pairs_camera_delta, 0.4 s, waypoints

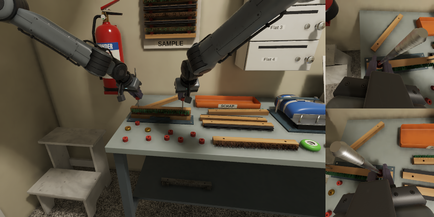R 94 -59 793, -6 41 91, 99 -8 10, 20. L -122 -66 822, 28 41 87, 92 13 -36, 20. Base. Camera 402, -3 -91 -41

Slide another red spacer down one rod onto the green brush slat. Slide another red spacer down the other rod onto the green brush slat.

R: position x=+1 y=+37 z=+17 rotation rx=+0.1 ry=+0.0 rz=+0.0 grip=+16 | L: position x=+1 y=+37 z=+17 rotation rx=-0.5 ry=-0.1 rz=+0.2 grip=+16 | base forward=+1 left=+0 turn_left=+0.0
